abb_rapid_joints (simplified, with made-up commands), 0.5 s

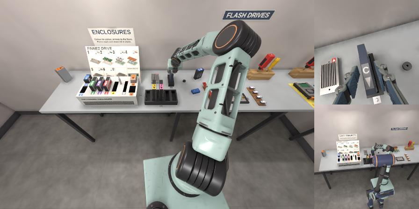R joints 34 52 37 88 -75 23 -124, 744 -117 121, 59 -9 -80, -15 -99 1, 38. Torso joints 361. Base. Head -9 53. Camera -7 124 690, 60 -9 -79, -15 -99 0
MoveAbsJ [33.9,51.8,37.1,88.2,-75.1,23.3,-124.2], v10, fine, tool0;
g_MoveTo 37.9;
Set_torso [361.2];
Set_base [0.0,0.0,0.0];
Set_head [-8.8,52.6];

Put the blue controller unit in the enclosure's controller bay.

g_MoveTo 0.0;
Set_base [0.1,0.2,0.0];
